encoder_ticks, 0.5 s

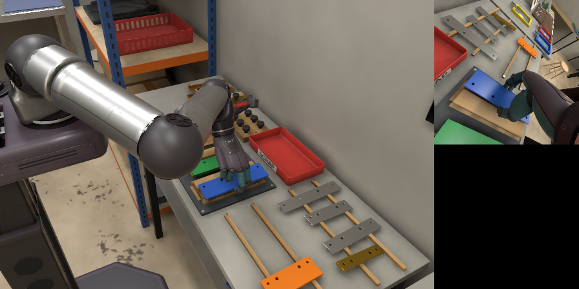R joints 65 96 70 114 58 -97 -37, 436 -131 899, 0 15 -99, 2 -99 -15, 45, tips 15 16 124, 23 77 125, 6 77 125, -10 42 56, -22 42 51. Torso joints 838. Base. Camera 76 -731 1552, 36 71 -61, 89 -46 0
2783,3140,2844,3340,2712,950,1622,45,15,16,124,23,77,125,6,77,125,-10,42,56,-22,42,51,838,0,0,2048

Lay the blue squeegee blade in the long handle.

2779,3145,2840,3329,2713,950,1616,31,16,30,122,23,69,124,6,69,123,-11,42,56,-21,42,50,838,0,0,2048
